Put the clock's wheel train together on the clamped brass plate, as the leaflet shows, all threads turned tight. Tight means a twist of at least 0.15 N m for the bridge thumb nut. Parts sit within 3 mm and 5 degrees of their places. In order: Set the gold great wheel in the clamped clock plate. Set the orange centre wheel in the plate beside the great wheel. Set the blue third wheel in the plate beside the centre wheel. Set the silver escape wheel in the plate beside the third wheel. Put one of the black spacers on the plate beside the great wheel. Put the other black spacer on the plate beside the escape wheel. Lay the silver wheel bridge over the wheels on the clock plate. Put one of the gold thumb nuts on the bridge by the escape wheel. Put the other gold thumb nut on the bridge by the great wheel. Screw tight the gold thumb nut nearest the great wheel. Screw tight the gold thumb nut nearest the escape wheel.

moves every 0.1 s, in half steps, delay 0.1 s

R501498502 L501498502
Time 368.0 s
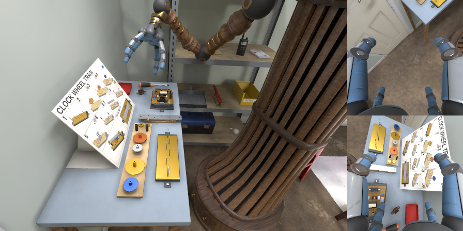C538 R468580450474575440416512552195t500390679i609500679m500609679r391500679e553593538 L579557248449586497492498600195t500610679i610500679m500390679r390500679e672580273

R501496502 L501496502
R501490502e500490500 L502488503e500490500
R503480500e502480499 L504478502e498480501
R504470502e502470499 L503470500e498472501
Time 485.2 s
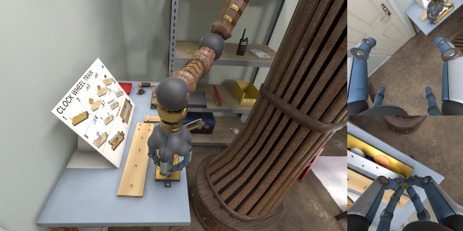C538 R502625340500600500457500410017t500482679i518500678m500518679r481500678e544554436 L579499247449586497492498600195t500610679i610500679m500390679r390500679e672522272

R500498503501600502500
R500498503500600503500
R501496502500600503500
R501496504500600500500
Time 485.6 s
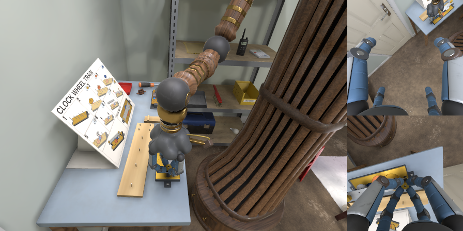C538 R502625340500600500406500465017t500482679i518500678m500518678r481500678e549556434 L579499247449586497492498600195t500610679i610500679m500390679r390500679e672522272

R501498504500598500500
R500498503500598500500
R501496504498600501500i490500495m498488494e507498493
R501496504500600503500
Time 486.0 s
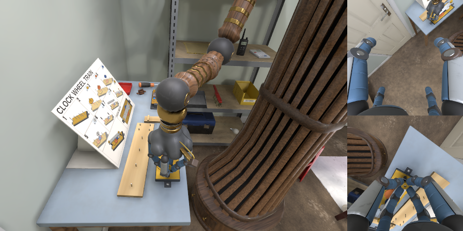C538 R502625340501600500409501540017t500482679i518500678m500518678r481500678e552556432 L579499247449586497492498600195t500610679i610500679m500390679r390500679e672522272

R501498504501598502500
R502496503500596500500
R501496502500594500500
R501498502500594500500
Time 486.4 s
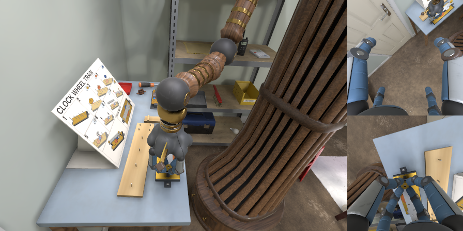C538 R502625340500600500461500592017t500481679i518499678m500518679r481500678e555557430 L579499247449586497492498600195t500610679i610500679m500390679r390500679e672522273

R502496503501582502500
R502496503501546502500
hold
hold
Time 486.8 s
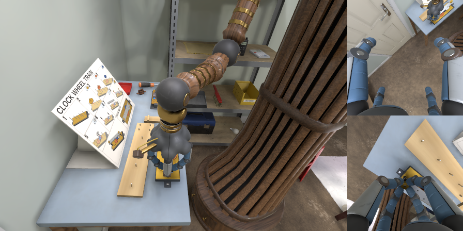C538 R502625340500600501509499600017t500482679i518500678m500518679r481499679e556557429 L579499247449586497492498600195t500610679i610500679m500390679r390500679e672522273

Rt500508496i491500496m500490495r511500495
R502496503500496500500t500504498i496500498m500495498r505500498
R502496503500490500500t500499500i500500499m500501500r499500500
R501498502500478500500i501500500
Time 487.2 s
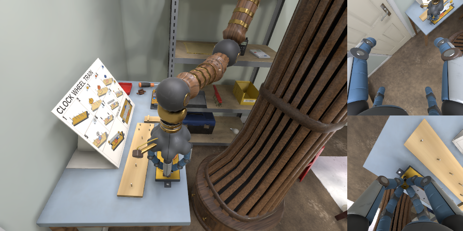C538 R502625340500600501506499600018t500481679i519500679m500519679r481499679e556557430 L579499247449586497492498600195t500610679i610500679m500390679r390500679e672522273

R501498502500448500500t500499500i501500500m500502500r498500500
R502496503500418500500t500498500i502500500m500502500r498500500
R501496504499406498500t500496499i504500499m500504499r496500499
R500498503499404498500t500496500i504500500r497501500
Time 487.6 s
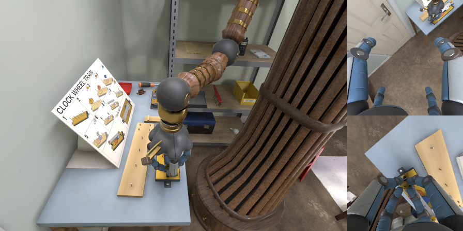C538 R502625340500600501460499592023t500478679i521500679m499521679r478499679e554556431 L579499247449586497492498600195t500610679i610500679m500390679r390500679e672522273

R500498503500404500500t500497500e479496508
R501498502500402500500t500499500
R501498502499402498500
R501498502499402498500m501501501
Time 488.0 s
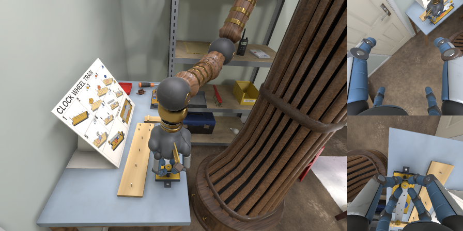C538 R502625340500600501408500539029t500475679i524500679m499524678r476500679e551556433 L579499247449586497492498600195t500610679i610500679m500390679r390500679e672522272

R502498503500400500500
R502498503500400500500
R500498503500402500500
R500498503499402498500
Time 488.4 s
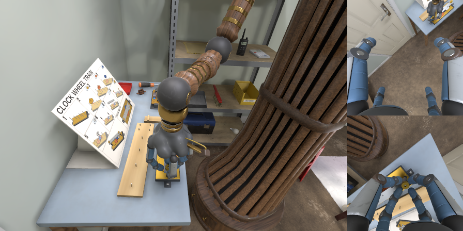C538 R502625340499600500407500464030t500475679i524500679m500525679r476500679e548555435 L579499247449586497492498600195t500610679i610500679m500390679r390500679e672522272

R502498503499400498500
R501498502500400500500e473490507
R501498502500402500500
R500498503500402500500
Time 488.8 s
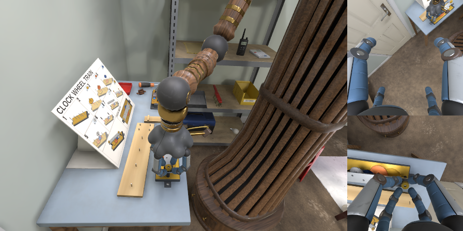C538 R502625340500600500459500409030t500475679i524500679m500525679r476500679e543554437 L579499247449586497492498600195t500610679i610500679m500390679r390500679e672522272

R502500503500400500500
R501498502500400500500
R500498503500402500500e466484504
R502498503500402500500
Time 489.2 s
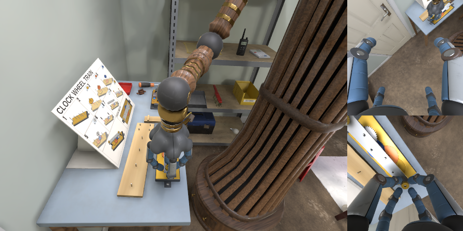C538 R502625340499600500534500406030t500475679i524500679m500525679r476500679e538552439 L579499247449586497492498600195t500610679i610500679m500390679r390500679e672522272

R500498503499400498500
R501498502499400498500
R501498502500398500500
R502498503500396500500
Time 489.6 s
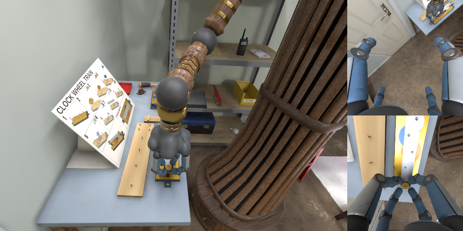C538 R502625340500600500590500457030t500475679i524500679m500525679r476500679e531549441 L579499247449586497492498600195t500610679i610500679m500390679r390500679e672522272

R500498503500396500500e458472503
R502500503500396500500
R500500503499396498500
R500498503499396498500
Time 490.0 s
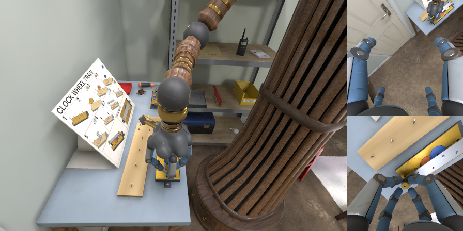C538 R502625340500600500593500536030t500475679i524500679m500525679r476500679e523543442 L579499247449586497492498600195t500610679i610500679m500390679r390500679e672522273

R500498503500400500500
R502498503500432500500
hold
R501498502499496498500
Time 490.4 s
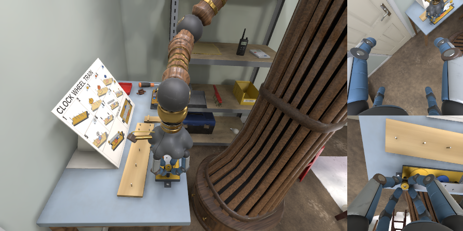C538 R502625340500600500556500583030t500475679i524500679m500525679r476500679e518539443 L579499247449586497492498600195t500610679i610500679m500390679r390500679e672522273

hold
hold
R501498504500502500500t500502500i499500500m500498500r502500500
R501498504500504500500t500505500i496500500m500494500r505500500
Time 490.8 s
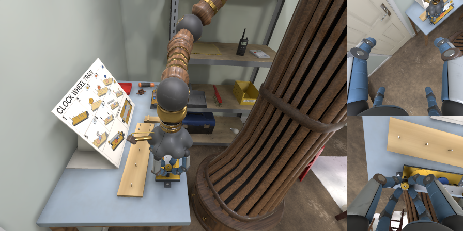C538 R502625340500600500556500583030t500475679i524500679m500525679r476500679e518539443 L579499247449586497492498600195t500610679i610500679m500390679r390500679e672522273

R502498503500512500500t500505500r505500500
R502498503500524500500t500505500i495500500m500494499r506500500
R501498502500556500500i495500500m500494499r506500499
R501498502500588500500t500500499i495500500m500494499r501500499
